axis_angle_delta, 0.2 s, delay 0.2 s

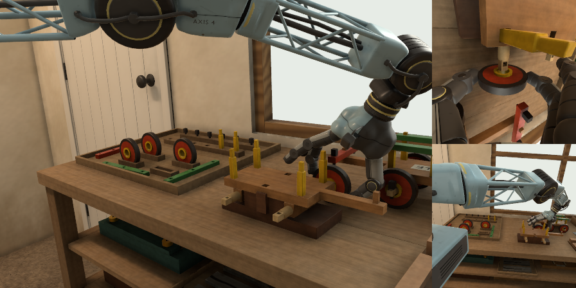R 801 -418 873, -7 50 -86, -12 86 50, 77, tips 0 -54 176, 30 95 176, 0 47 178, -30 97 176. Camera 123 -890 1181, 60 76 -26, 77 -63 -6

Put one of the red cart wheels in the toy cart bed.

position: -1.8 -0.4 0.0; rotation: -0.68 -0.67 -0.30 0.1; gripper: 6.3; thumb: 0.0 1.9 -0.2; index: 0.0 0.0 0.0; middle: 0.0 -2.9 -0.6; ring: 0.0 0.0 0.0
